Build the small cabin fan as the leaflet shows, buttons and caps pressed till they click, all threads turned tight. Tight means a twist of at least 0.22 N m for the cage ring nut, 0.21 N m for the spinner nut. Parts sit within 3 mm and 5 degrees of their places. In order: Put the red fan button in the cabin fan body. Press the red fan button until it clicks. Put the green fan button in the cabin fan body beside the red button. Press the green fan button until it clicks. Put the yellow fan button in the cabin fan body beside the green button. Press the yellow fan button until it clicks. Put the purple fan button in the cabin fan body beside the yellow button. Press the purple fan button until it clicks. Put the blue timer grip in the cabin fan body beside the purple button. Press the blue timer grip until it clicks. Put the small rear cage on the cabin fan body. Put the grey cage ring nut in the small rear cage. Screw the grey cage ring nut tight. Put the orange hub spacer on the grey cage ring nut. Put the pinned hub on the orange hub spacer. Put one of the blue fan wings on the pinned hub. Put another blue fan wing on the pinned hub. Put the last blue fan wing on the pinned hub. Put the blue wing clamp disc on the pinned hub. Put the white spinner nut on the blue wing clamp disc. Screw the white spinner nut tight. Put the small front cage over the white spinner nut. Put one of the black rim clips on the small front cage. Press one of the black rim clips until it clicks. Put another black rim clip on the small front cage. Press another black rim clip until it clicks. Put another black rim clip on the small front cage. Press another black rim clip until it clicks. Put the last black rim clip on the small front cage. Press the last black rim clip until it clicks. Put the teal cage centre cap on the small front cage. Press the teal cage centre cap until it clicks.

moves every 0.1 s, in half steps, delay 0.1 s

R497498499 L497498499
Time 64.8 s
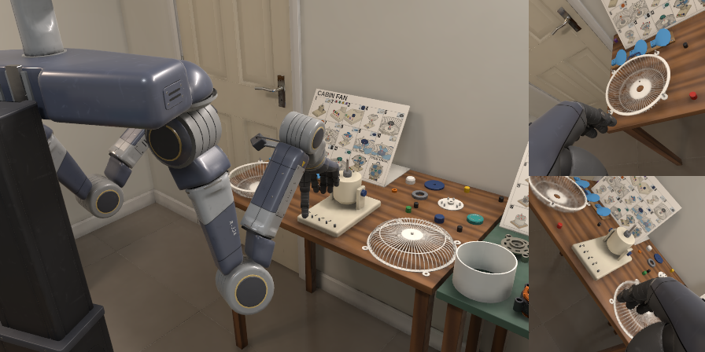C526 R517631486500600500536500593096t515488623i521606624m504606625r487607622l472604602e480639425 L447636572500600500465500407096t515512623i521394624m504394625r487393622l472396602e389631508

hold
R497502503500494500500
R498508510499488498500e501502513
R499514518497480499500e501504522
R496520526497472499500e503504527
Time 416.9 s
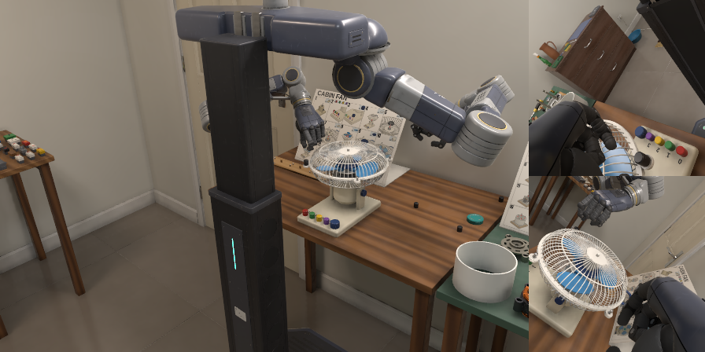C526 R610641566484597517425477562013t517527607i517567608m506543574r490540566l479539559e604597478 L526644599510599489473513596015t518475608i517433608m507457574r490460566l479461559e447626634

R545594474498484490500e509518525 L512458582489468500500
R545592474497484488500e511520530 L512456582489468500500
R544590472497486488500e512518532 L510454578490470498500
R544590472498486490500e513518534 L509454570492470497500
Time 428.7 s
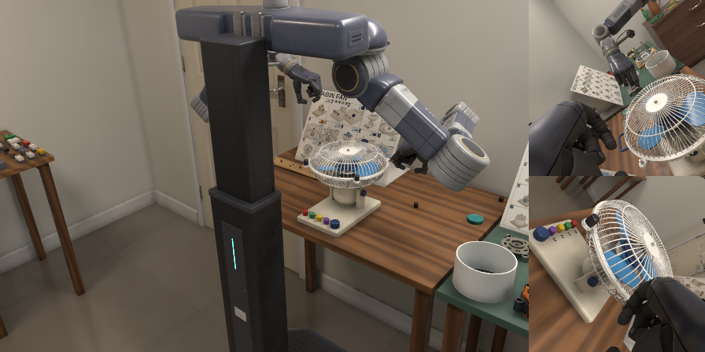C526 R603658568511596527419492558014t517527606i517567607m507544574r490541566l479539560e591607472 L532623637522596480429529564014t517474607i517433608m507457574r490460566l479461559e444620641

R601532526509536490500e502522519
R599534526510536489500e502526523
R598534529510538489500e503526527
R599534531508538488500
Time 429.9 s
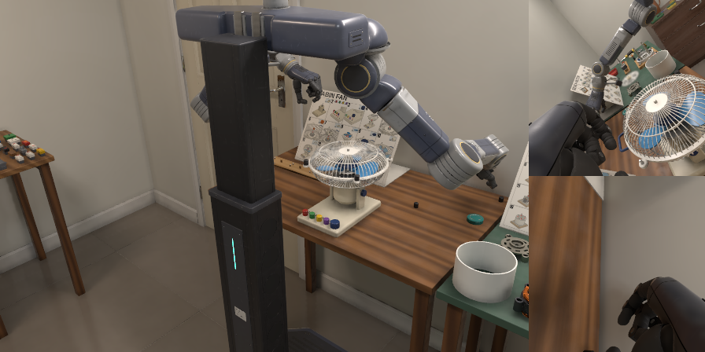C526 R670682588554583512488494599014t517527606i517567607m507544574r490541566l479539560e601618499 L532623637522596480429529564014t517474607i517433608m507457574r490460566l479461559e444620641

R561526524501526488500
R548524520502520490500
R533524516500516491500
R518520512499512494500
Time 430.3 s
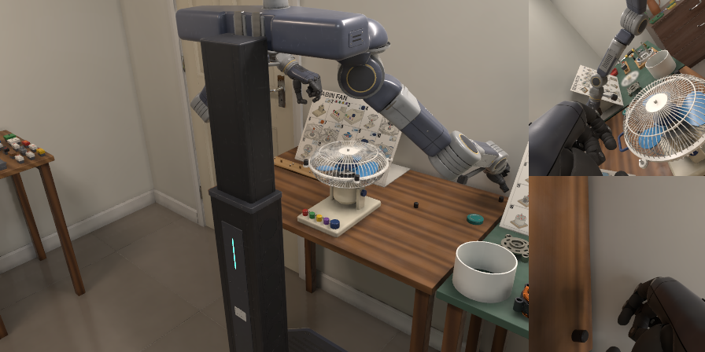C526 R682688591561580502505494600014t517527606i517567607m507544574r490541566l479539560e604619510 L532623637522596480429529564014t517474607i517433608m507457574r490460566l479461559e444620641

R507510506
R499500503501502497500
hold
R496498500
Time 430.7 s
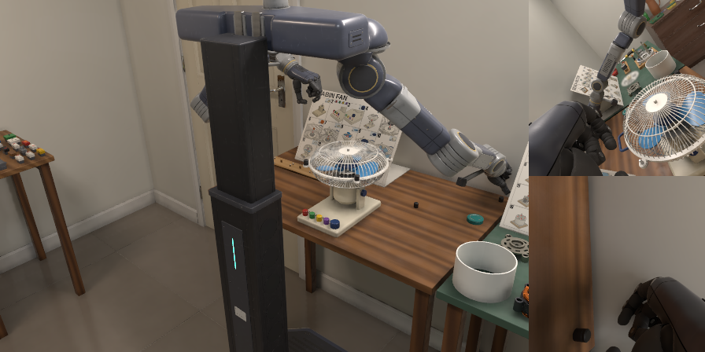C526 R683690592562578501507493599014t517527606i517567607m507544574r490541566l479539560e604619512 L532623637522596480429529564014t517474607i517433608m507457574r490460566l479461559e444620641

R499500498
R501512497
R504524498
R502532499
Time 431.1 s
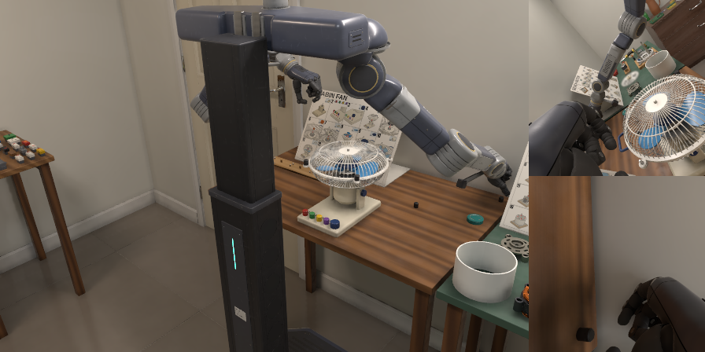C526 R684694592562578501507493599014t517527606i517567607m507544574r490541566l479539560e603620515 L532623637522596480429529564014t517474607i517433608m507457574r490460566l479461559e444620641

R502532499
R499528498500500500500
R497522499t500504500i500496500
R497514499i501495500
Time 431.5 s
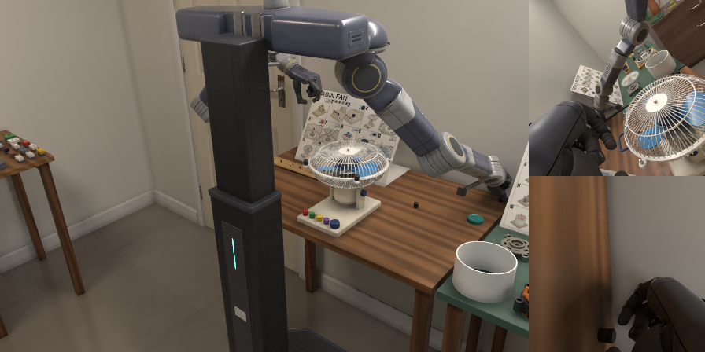C526 R684699592562579501508493599013t517527606i517567608m507544574r490541566l479539560e600624522 L532623637522596480429529564014t517474607i517433608m507457574r490460566l479461559e444620641

R497506499
Rt501502500i501495500
Ri500495500
Rt500502500i500495500
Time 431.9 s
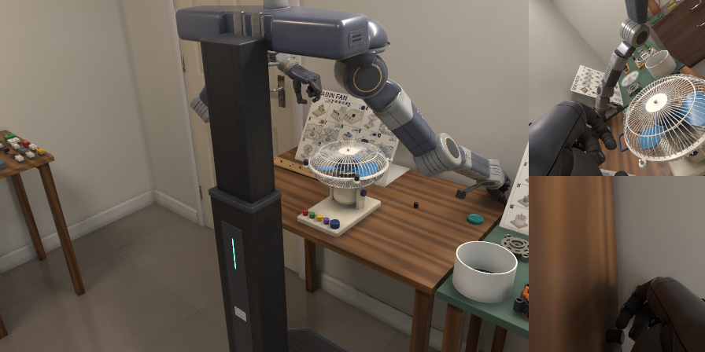C526 R684700592562579501508493599006t518531606i518560608m507544574r490541566l479539560e599625523 L532623637522596480429529564014t517474607i517433608m507457574r490460566l479461559e444620641

R497498499t500503500i501495500
Rt500501499i500499499
Rt501503498i501497498m500500498r500500498l500501498
Rt501507496i501494496m500500497r500500497l501500497
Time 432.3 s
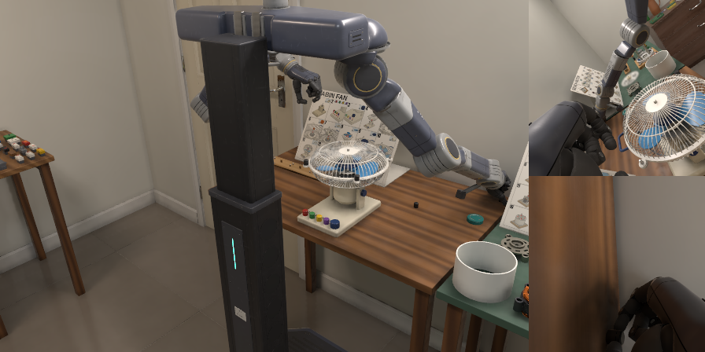C526 R684701592562579501508493599004t518532606i518558608m507544574r490541566l479539559e599625523 L532623637522596480429529564014t517474607i517433608m507457574r490460566l479461559e444620641

Ri501493496m500500497l501500497
Rt500508497i501491496m500500497r500500497l501500497
Rm500500497r500500497
R497496497m500500497l500500498
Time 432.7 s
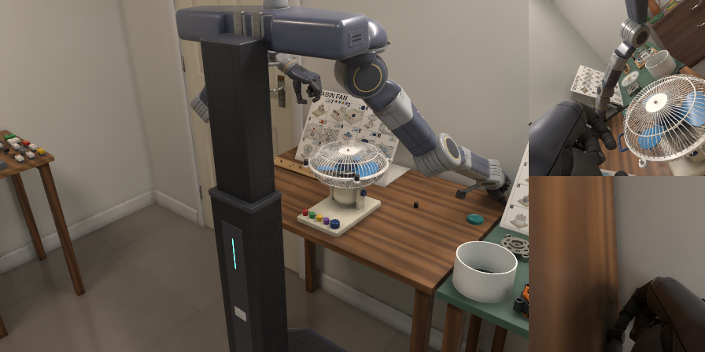C526 R684701592562579501508493599002t518533606i518558608m507544570r490540562l479539556e599625523 L532623637522596480429529564014t517474607i517433608m507457574r490460566l479461559e444620641

Rt501508496m500500497r500500497l500500498
Ri502491495m500500497l500500498
Rt501509496m500500497r500501497l500501498
R497496499m500500497l500501498
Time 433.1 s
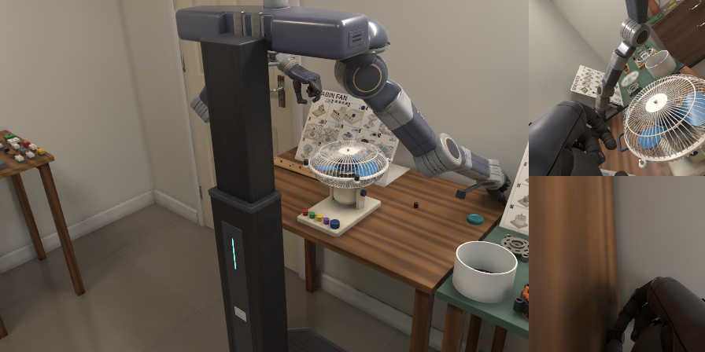C526 R684700592562579501508493599002t518533606i519558608m507544566r491540559l479540553e599625522 L532623637522596480429529564014t517474607i517433608m507457574r490460566l479461559e444620641

hold
R497490499m500501498r499501499l500501499
R493478499
R481478497e517482460
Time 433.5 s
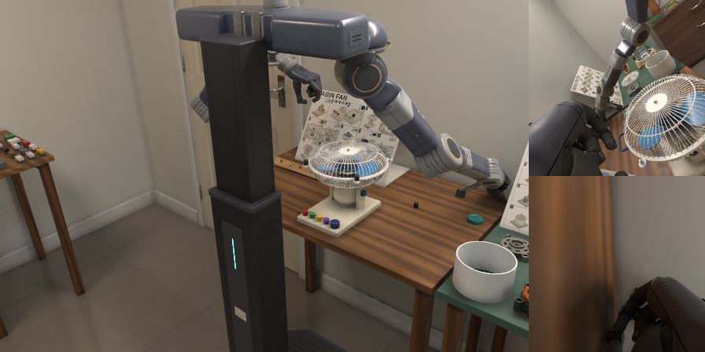C526 R684698592562579501507493599003t518533607i519558608m507545563r490542557l479541552e600624519 L532623637522596480429529564014t517474607i517433608m507457574r490460566l479461559e444620641

R463490496r500501499l500501499e514482457
R454500499501500502500e500496465
R449502503e473520475
R440500502e435550483
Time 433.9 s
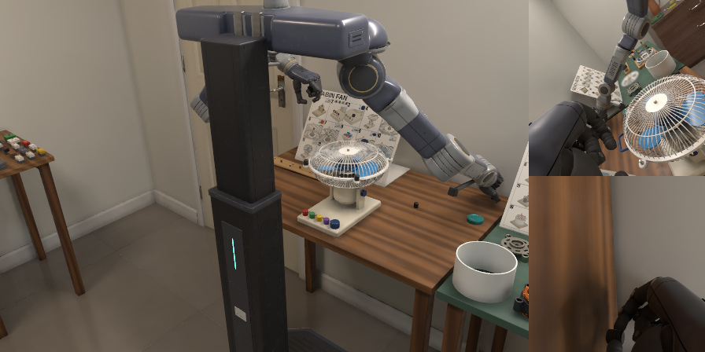C526 R675698592561579501507493600003t518533607i519558608m507545563r490542556l478542551e599624511 L532623637522596480429529564014t517474607i517433608m507457574r490460566l479461559e444620641

R432496499e412562489
R433496497e414554494
R442498497
R457504497
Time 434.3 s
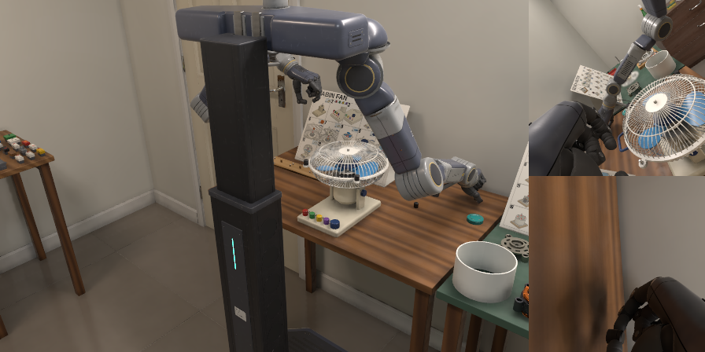C526 R661697592561579501508493599003t518533607i519558608m507545563r490542556l478542551e581636509 L532623637522596480429530564014t517474607i517433608m507457574r490460566l479461559e444620641

R477514497
R493516499t501505498i501495498
R497510499t501500500i500499500
Rt500498500i500501500
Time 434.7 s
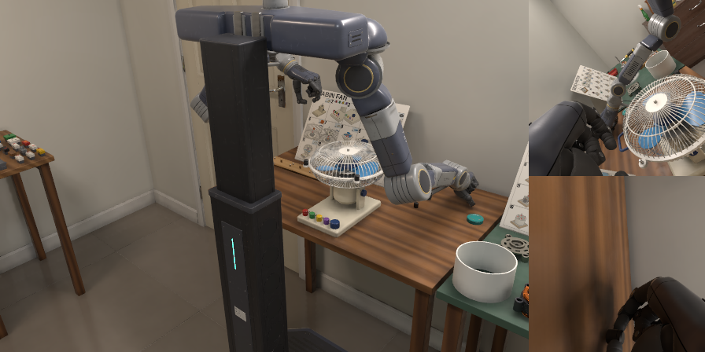C526 R658700592561579501507493599004t518533607i519558609m507545563r490542556l478542551e578637509 L532623637522596480429529564014t517474607i517433608m507457574r490460566l479461559e444620641

Rt500496501i500503500
Rt500496500i500504499
R499498498t499493501i499508499m500499503r500499502l500499501
Rt499497499m500499507r500497503l501497503
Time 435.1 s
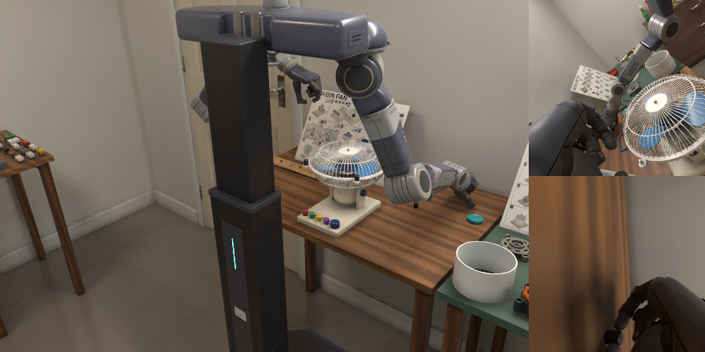C526 R658700592561579501507493599011t518528607i519563608m507545564r490542556l478542551e578637509 L532623637522596480429529564014t517474607i517433608m507457574r490460566l479461559e444620641

Ri499504500m500498507r500498506l500499504
Rm500500506l500499503
Rm500500505r500500503l500499505
R499498498501500506500r500500502
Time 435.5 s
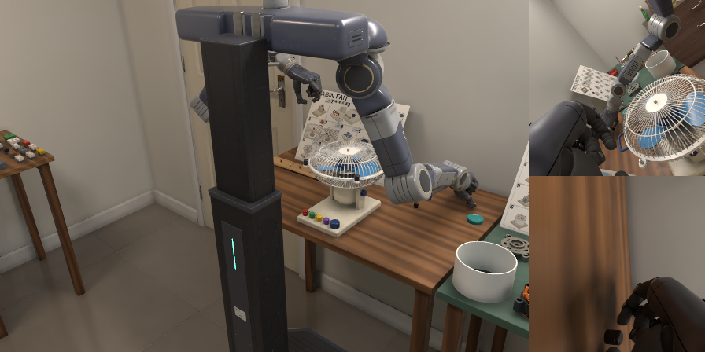C526 R658700592561579501507493599014t517527606i518567608m507543572r490540562l478539556e578637509 L532623637522596480429529564014t517474607i517433608m507457574r490460566l479461559e444620641

R500498500503498521500r500500502l501500504
R502500499503498531500r500500502l501500502
R501500497503498536500r500500502
R499500498505498535500r500500502
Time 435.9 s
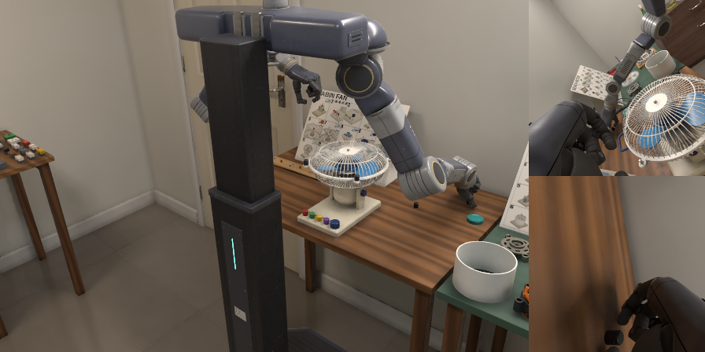C526 R658701592544590503508493599014t517527606i518567608m507543574r490540565l479539559e589631507 L532623637522596480429529564014t517474607i517433608m507457574r490460566l479461559e444620641

R501498497504498533500
R499498498504496533500
R500496500505496535500
R500498500505498535500t500505500i500495500
